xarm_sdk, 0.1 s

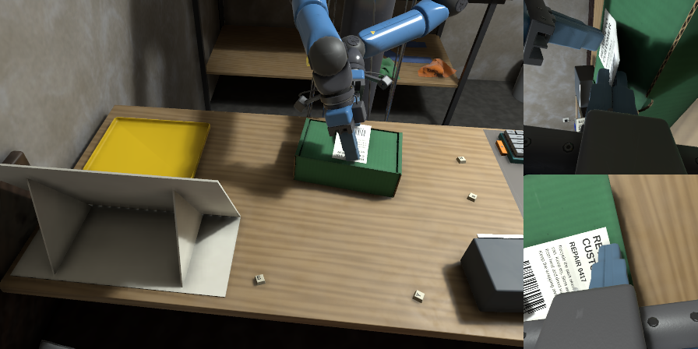R 600 0 92, 18 36 -91, 98 -10 16, 0. L 494 -5 99, 93 15 -34, -35 1 -94, 5. Base. Camera 1292 -43 683, -69 -16 -70, -22 97 0
right.set_servo_cartesian([599.8, 0.1, 92.4, 170.2, -22.0, 87.8])
right.set_gripper_position(0)
left.set_servo_cartesian([493.6, -5.1, 99.0, -110.0, 3.6, -82.1])
left.set_gripper_position(48)
base.move(0.0, 0.0, 0.0)

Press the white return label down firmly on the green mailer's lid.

right.set_servo_cartesian([599.9, 0.1, 87.5, 170.2, -22.0, 87.8])
right.set_gripper_position(1)
left.set_servo_cartesian([481.6, -3.7, 101.4, -111.6, 4.0, -82.2])
left.set_gripper_position(119)
base.move(-0.2, -0.1, 0.0)
